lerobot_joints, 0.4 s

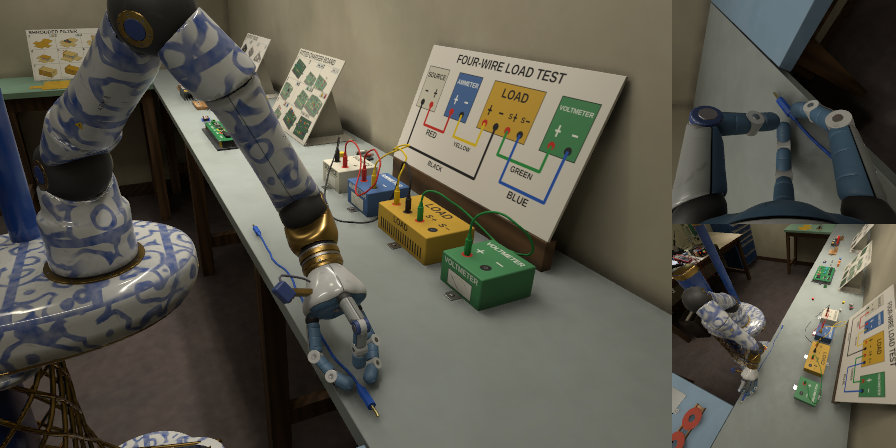R joints 62 42 32 124 -112 63 -31, 364 -408 25, -1 -80 -60, 0 60 -80, 16, tips 0 -14 128, 15 8 146, -15 8 147. Torso joints 513. Base. Camera 137 -855 474, 36 83 -43, 92 -40 0
{"j1.pos": 61.8, "j2.pos": 42.1, "j3.pos": 32.3, "j4.pos": 124.2, "j5.pos": -112.5, "j6.pos": 62.9, "j7.pos": -31.5, "grip.pos": 12, "thumb_x.pos": 0.0, "thumb_y.pos": -13.8, "thumb_z.pos": 127.8, "index_x.pos": 15.4, "index_y.pos": 8.5, "index_z.pos": 146.4, "middle_x.pos": -15.1, "middle_y.pos": 8.2, "middle_z.pos": 146.8, "t1.pos": 512.6, "forward.pos": 0.0, "left.pos": 0.0, "turn_left.pos": 0.0}

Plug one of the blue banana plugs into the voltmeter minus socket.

{"j1.pos": 61.4, "j2.pos": 44.2, "j3.pos": 31.2, "j4.pos": 123.6, "j5.pos": -114.5, "j6.pos": 63.2, "j7.pos": -30.0, "grip.pos": 12, "thumb_x.pos": 0.0, "thumb_y.pos": -14.0, "thumb_z.pos": 127.7, "index_x.pos": 15.0, "index_y.pos": 10.9, "index_z.pos": 147.1, "middle_x.pos": -14.8, "middle_y.pos": 12.2, "middle_z.pos": 146.5, "t1.pos": 512.5, "forward.pos": 0.1, "left.pos": 0.0, "turn_left.pos": 0.0}
